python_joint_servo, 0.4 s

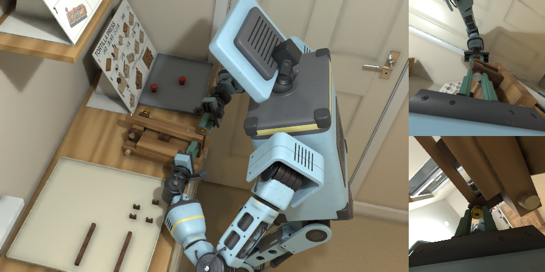R joints 57 68 -71 132 -5 20 -13, 324 -84 98, 15 99 -1, -39 5 -92, 25. L joints 51 45 -53 119 -48 42 -160, 339 16 97, -15 -99 0, -20 3 -98, 21. Torso joints 431. Base. Camera 222 1234 1380, 5 -71 -71, -98 -17 10
right.servo_j([0.990, 1.182, -1.248, 2.307, -0.089, 0.344, -0.221])
right.gripper.move(0.025)
left.servo_j([0.884, 0.780, -0.932, 2.072, -0.844, 0.726, -2.795])
left.gripper.move(0.021)
torso.move(0.431)
base.move(0.000, 0.000, 0.000)

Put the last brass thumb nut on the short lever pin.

right.servo_j([0.936, 1.171, -1.177, 2.309, -0.193, 0.347, -0.403])
right.gripper.move(0.040)
left.servo_j([0.915, 0.793, -0.971, 2.075, -0.817, 0.701, -2.505])
left.gripper.move(0.036)
torso.move(0.430)
